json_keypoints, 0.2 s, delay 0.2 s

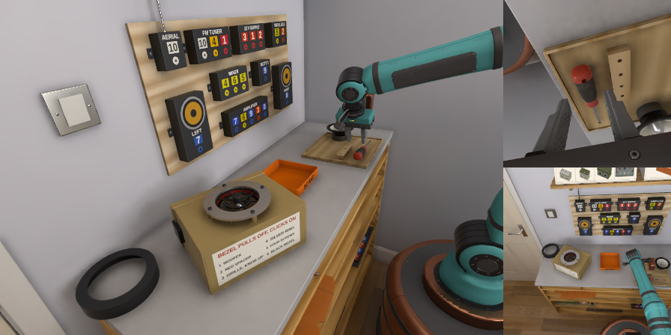R 460 -124 918, -8 -40 -91, 98 -19 0, 40. Camera 377 824 1301, 43 -78 -46, -90 -43 -10
{"arm": {"points": [469.1, -76.1, 1028.2, 430.3, -118.2, 918.5, 489.4, -129.3, 918.4]}}

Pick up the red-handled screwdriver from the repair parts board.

{"arm": {"points": [464.2, -83.7, 969.2, 422.9, -145.9, 870.5, 482.1, -155.9, 870.4]}}
